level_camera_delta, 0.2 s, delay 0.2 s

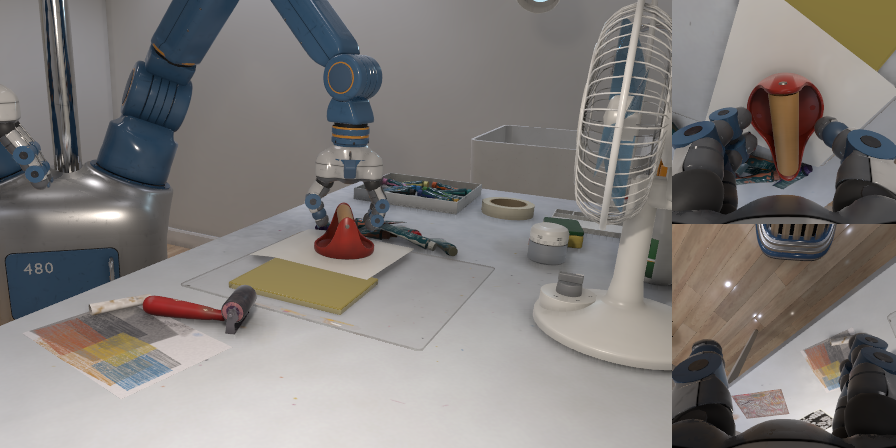R -433 150 698, 0 100 0, 95 0 32, 115, tips 0 -72 116, 15 70 117, -15 70 117. L 27 245 916, 0 100 0, -100 0 -4, 58, tips 0 41 116, 15 -39 118, -15 -39 118. Camera 320, 1 27 96, 100 -4 0

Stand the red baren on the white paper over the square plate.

R500500500 L500483500500500500502t500500500i500499500m500499500
